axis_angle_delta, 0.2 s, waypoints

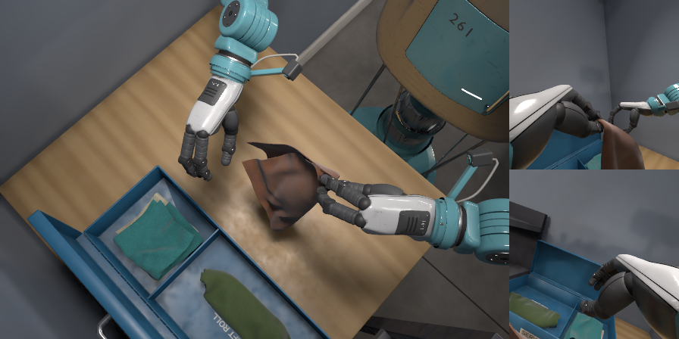R 574 -175 1124, 42 43 -80, 89 -4 45, 33, tips 15 23 124, 21 70 125, 4 71 125. L 498 -19 1204, 10 -83 -55, -78 27 -56, 0, tips 13 -40 125, 22 -50 126, 4 -50 126. Base. Camera 682 9 1773, -22 -20 -96, -69 72 1

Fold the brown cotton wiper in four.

right position: -0.2 -0.6 -0.8; rotation: -0.58 0.60 -0.55 1.8; gripper: 3.3; thumb: 0.0 0.0 0.0; index: 0.0 0.0 0.0; middle: 0.0 0.0 0.0
left position: -0.2 -0.2 1.1; rotation: 0.86 -0.35 0.38 5.3; thumb: 0.4 -1.9 -0.7; index: -0.3 1.3 -0.6; middle: 0.1 0.7 -0.4
base: 0.0 0.0 0.0
